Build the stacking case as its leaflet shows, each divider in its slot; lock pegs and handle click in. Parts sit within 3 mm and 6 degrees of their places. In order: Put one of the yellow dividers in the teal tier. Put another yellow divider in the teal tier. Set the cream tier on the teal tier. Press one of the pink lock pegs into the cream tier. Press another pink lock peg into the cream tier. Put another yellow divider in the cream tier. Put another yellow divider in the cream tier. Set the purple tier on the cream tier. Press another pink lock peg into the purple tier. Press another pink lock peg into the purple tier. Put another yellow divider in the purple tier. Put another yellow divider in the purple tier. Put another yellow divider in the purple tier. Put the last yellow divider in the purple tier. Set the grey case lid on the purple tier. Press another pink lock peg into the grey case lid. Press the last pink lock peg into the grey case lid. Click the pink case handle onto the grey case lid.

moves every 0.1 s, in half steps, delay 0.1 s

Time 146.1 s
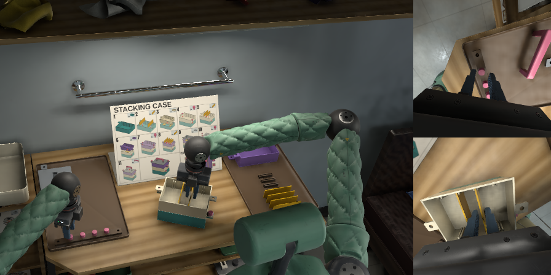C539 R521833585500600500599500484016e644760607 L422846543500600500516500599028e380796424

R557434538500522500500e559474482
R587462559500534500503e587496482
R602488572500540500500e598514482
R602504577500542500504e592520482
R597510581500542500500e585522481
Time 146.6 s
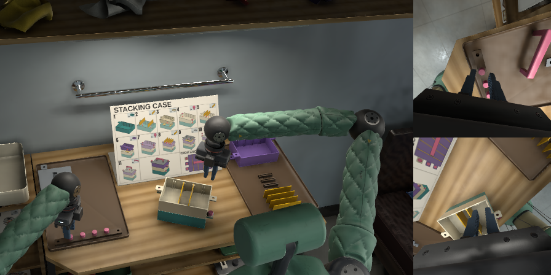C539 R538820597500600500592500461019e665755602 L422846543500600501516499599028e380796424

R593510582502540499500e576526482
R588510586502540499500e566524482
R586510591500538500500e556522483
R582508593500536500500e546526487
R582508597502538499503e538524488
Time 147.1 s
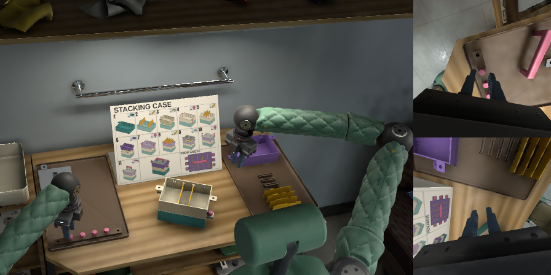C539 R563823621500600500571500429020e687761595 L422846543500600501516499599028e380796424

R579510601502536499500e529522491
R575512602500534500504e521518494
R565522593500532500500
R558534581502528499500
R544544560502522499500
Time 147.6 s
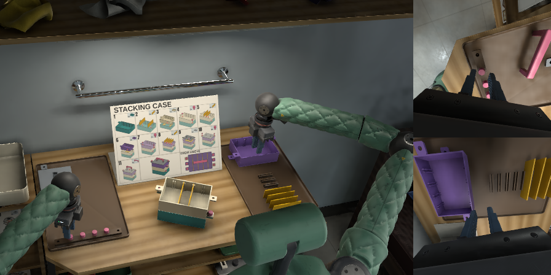C539 R584827648499600499543500410024e697766591 L422846543500600500516499599028e380796424

R526548535502512499500
R512540515502506499500
R504524505
R502510499
hold
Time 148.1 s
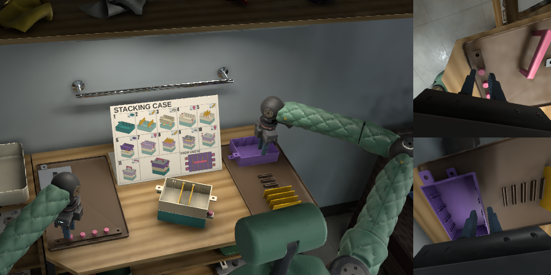C539 R591838658500600500532500405024e699772592 L422846543500600500516500599028e380796424

hold
hold
hold
R501510497
R501522497e486506509
R501534497
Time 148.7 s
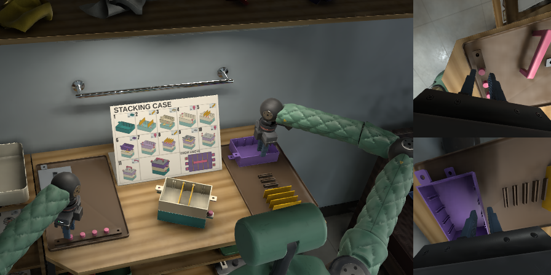C539 R591841657500600500532500405024e699773592 L422846543500600500516499599028e380796424

R499536498
R502530499
R502516499
R501506497
hold
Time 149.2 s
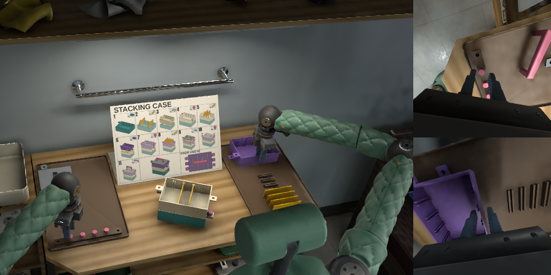C539 R590849657500600500532500405024e699775593 L422846543500600500516500599028e380796424

hold
R504498499500500500476
hold
hold
hold
hold
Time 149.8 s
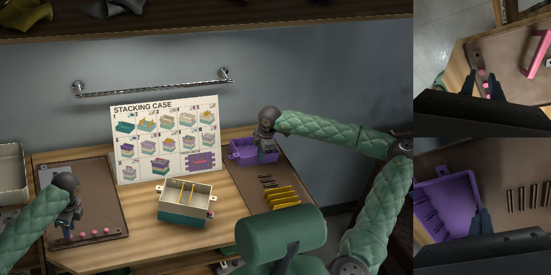C539 R590849657500600500532500405003e699775593 L422846543500600500516500599028e380796424

hold
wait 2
R502482499
R501462497
R501430497e491474499
R500400496e490460495
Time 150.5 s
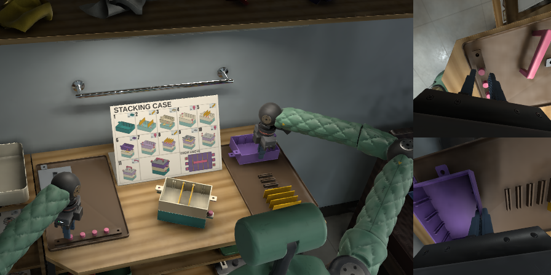C539 R590844657500600500532500405003e699774593 L422846543500600500516500599028e380796424

R496382491e489456493
R495376487500502500500e485458495
R491374478e483458496
R487378466500504500500e483454494
R478390448500506500500e482454492
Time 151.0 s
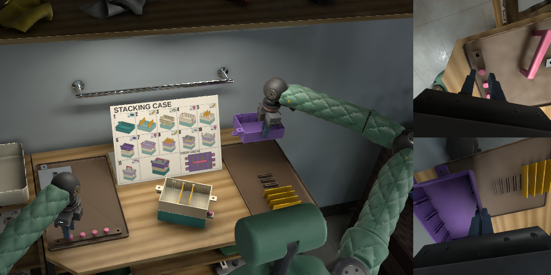C539 R588811653500600500531500405003e698762590 L422846543500600500516500599028e380796424

R469406428500508500500e482458492
R458440407500510500500e483466496
R451472394500512500500e482472498
R447490389500514500500e477476502
R443496389498514501500e470476505
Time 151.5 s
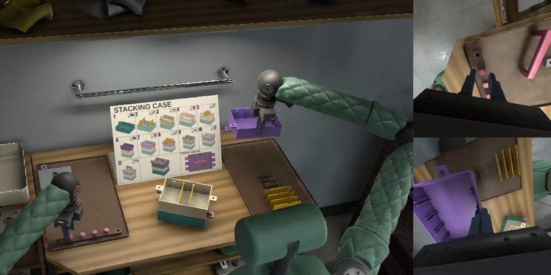C539 R577794630501600500522500402003e696751586 L422846543500600500516500599028e380796424

R438498393499514503500e460472509
R432498395501514502500e449468511
R425498398500516500500e437464513
R417500401498516501500e422460515
R413498411498516501500e412458516
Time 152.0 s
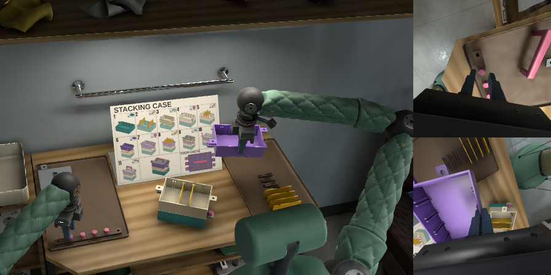C539 R557794601501600500508500400003e685741587 L422846543500600500516500599028e380796424

R407498418501518502500e399460517
R399500425501518502500e390460514
R398508434501518502500e385466512
R409534445501516502500e391484516
R422564457501514502500e399500521
